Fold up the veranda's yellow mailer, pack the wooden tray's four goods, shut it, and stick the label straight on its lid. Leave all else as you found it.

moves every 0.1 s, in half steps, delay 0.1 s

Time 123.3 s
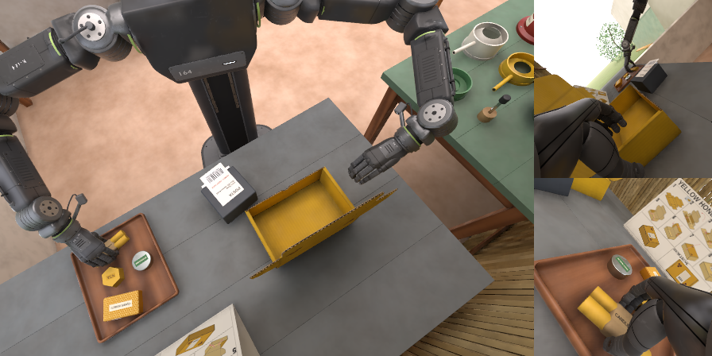C567 R375694280500600500572500431038t513512605i518562605m503562605r489562602l477560592e332616355 L553664323476597489587526542053t512493604i518428605m503428605r489428602l477426592e581615407

R500494500t501519496i500489498m500493499l500497500
R500460500i500488498
R500430500
R500434502
hold
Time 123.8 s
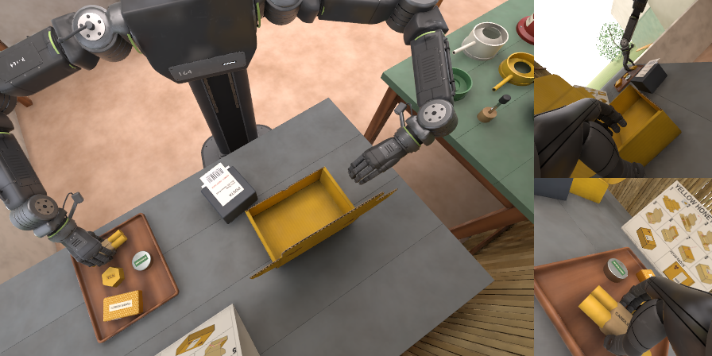C567 R375688280500600500572500431036t513514604i518562606m503562606r490562602l477557592e331614357 L553664323476597489587526542053t512493604i518428605m503428605r489428602l477426592e581615407

hold
hold
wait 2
Rt499518497m501493498r500498500
R500498502
R498498504
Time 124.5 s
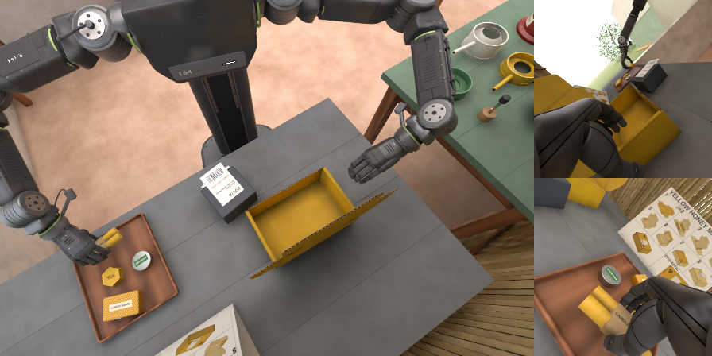C567 R375684280500600500572500431036t513513604i518562606m503562606r490562602l477557592e331613358 L553664323476597489587526542053t512493604i518428605m503428605r489428602l477426592e581615407

hold
Rt501520496i500490498
hold
hold
R552474505500506500500
